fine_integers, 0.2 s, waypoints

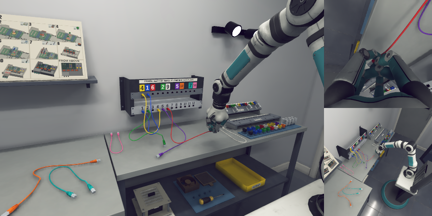R 615 -136 961, 25 -13 -96, 85 -43 29, 4, tips 0 0 139, -14 5 114, 10 11 147, -3 15 139, 21 7 89. Base. Camera -11 447 1308, 87 -40 -27, -41 -91 2
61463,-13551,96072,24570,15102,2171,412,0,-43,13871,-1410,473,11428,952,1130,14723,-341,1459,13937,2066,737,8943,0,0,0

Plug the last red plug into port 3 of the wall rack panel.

59618,-14566,93596,25567,13272,2400,0,0,1035,12992,-1833,633,10784,652,-72,14222,-141,155,13135,1984,650,9330,-6,2,0
